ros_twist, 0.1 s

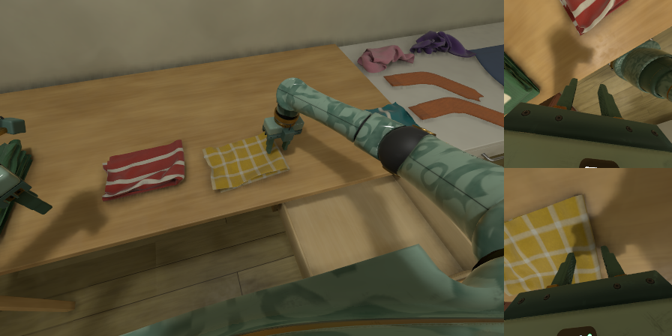R 550 -218 827, -1 10 -99, 7 -99 -10, 48. L 419 351 992, 0 1 -100, -71 -71 0, 39. Base. Head -15 56. Camera 124 -18 1394, 54 -14 -83, -26 -97 0

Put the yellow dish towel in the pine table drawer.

right_twist: {linear: {x: -0.004, y: 0.000, z: -0.037}, angular: {x: 0.00, y: 0.00, z: 0.00}}
right_gripper: {position: 0.048}
left_twist: {linear: {x: 0.000, y: 0.000, z: 0.000}, angular: {x: 0.00, y: 0.00, z: 0.00}}
left_gripper: {position: 0.039}
cmd_vel: {linear: {x: 0.000, y: 0.000}, angular: {z: 0.00}}
head: {pan: 0.00, tilt: 0.00}
